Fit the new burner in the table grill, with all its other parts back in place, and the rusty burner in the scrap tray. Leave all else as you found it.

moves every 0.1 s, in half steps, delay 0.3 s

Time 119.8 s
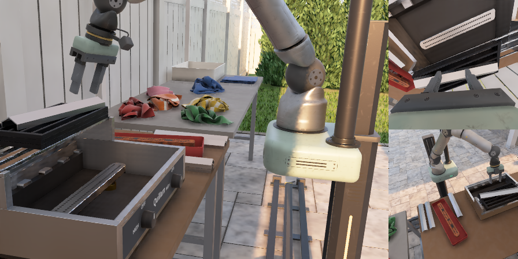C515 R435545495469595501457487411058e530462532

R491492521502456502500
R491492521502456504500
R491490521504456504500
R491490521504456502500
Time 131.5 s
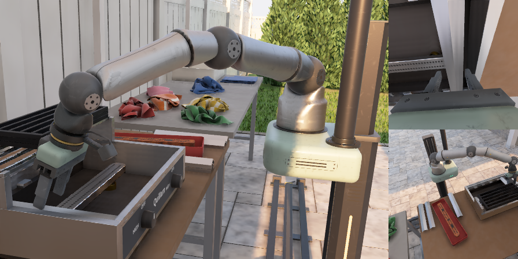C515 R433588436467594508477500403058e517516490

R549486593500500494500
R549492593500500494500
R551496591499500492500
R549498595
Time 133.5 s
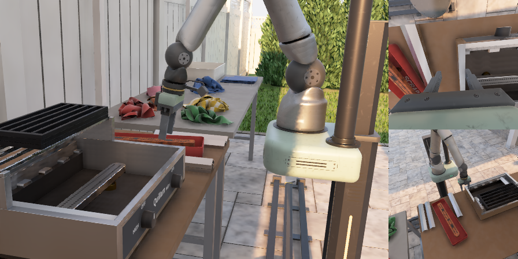C515 R484583537486599503478500403058e543452547

R542524577
R533532564500500496500
R521534543
R512532521
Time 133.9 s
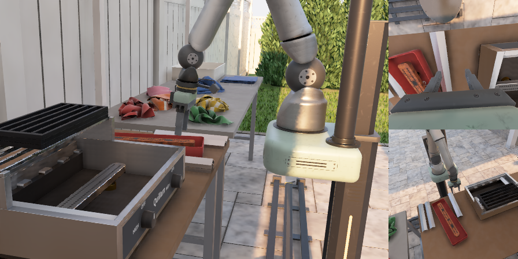C515 R495586557490599502478500403058e547450557

R505520508
R500508502
R500502500
hold
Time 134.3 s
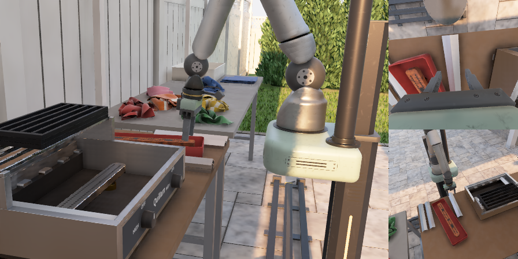C515 R499593565491600502478500403058e543452562

hold
R490504503
R476508506
R457518511
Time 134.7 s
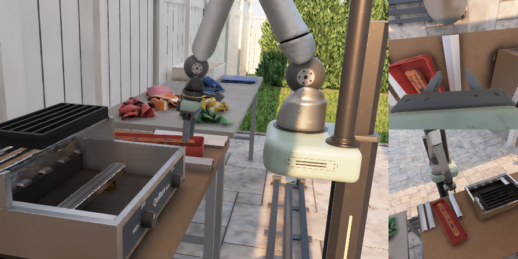C515 R499593565491600502478500403058e542453562

R441530514
R439544514
R449554512
R470552506
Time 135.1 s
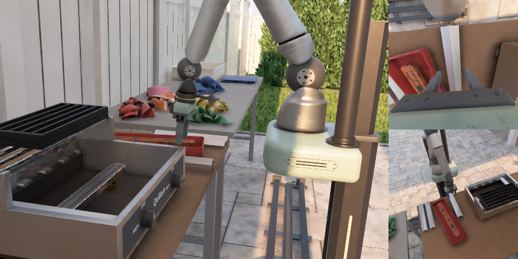C515 R492596567491600502478500403058e538455563

R490548503
R498540500
R500532500
R500518500
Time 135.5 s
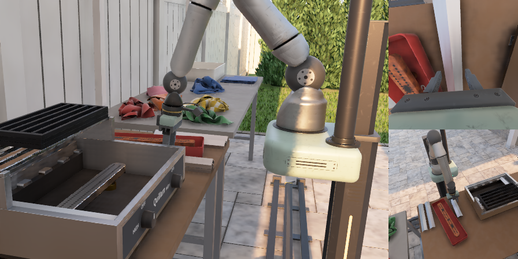C515 R483608569492600502478500403058e524465566

R500508500
hold
hold
R502498500500500500460
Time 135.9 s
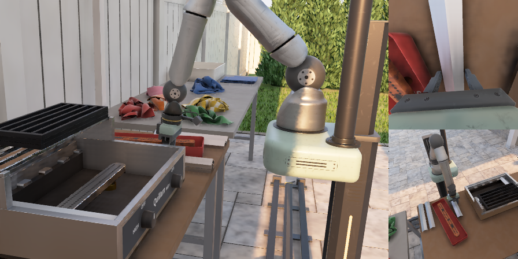C515 R483614569491600502478500403058e519470565

R502500500500500500460
R500500500500500500460
R500500500500500500490
R500500500500500500490
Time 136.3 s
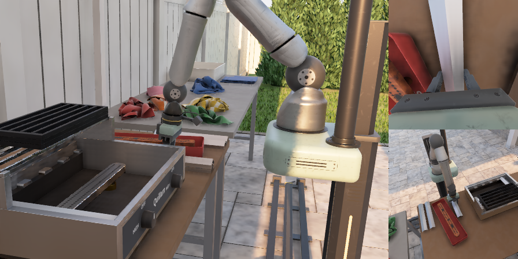C515 R483614569491600502478500403049e519470565

R500500500500500500490
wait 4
R500492500
R500484500
R500470500
R500462500
R500464500
R500472500
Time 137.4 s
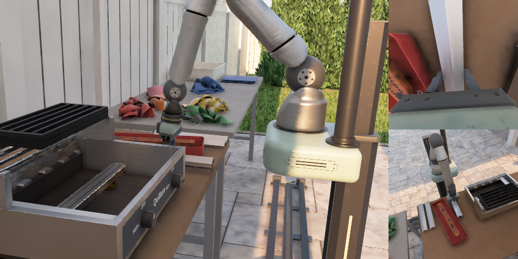C515 R483612569491600502478500403050e520469565

R500484500
R500494500
R498498500
hold
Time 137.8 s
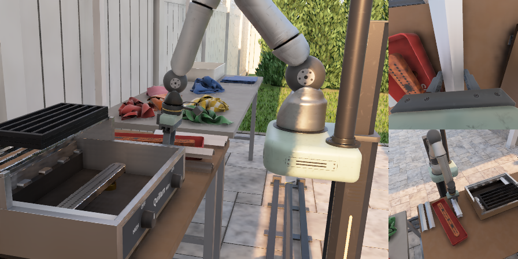C515 R483605569491600502478500403050e525464566

hold
R503490490
R506480475
R511464453e528476476
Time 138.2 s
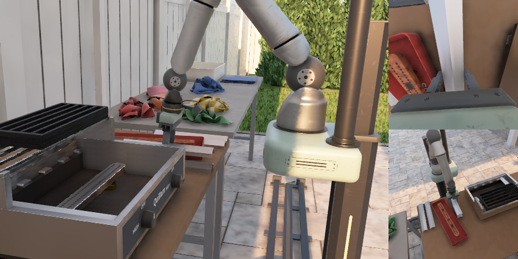C515 R483604569491600502478500403050e526464566

R515452437
R519442424
R518438414
R513444409
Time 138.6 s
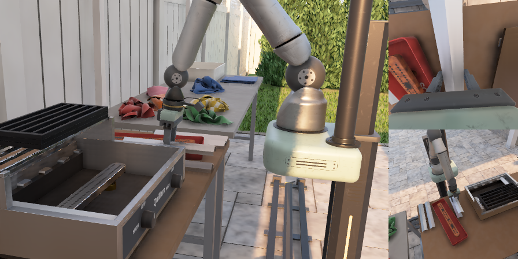C515 R484600563491600502478500403050e530460562

R509456405
R501472400
R490484394
R478494395
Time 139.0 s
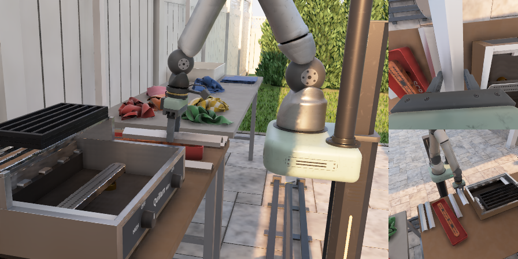C515 R488587544491600502477500403050e541453552

R466498398
R453500405
R443500410
R437498412
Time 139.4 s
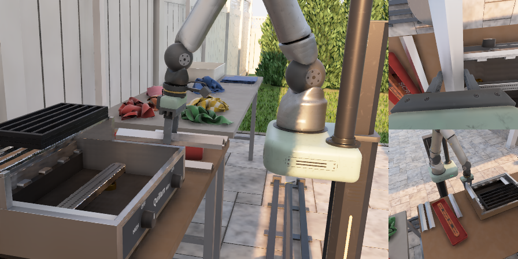C515 R486583521492600502477500403050e542453542

R434498415
R432498417
R430498419
R430498419
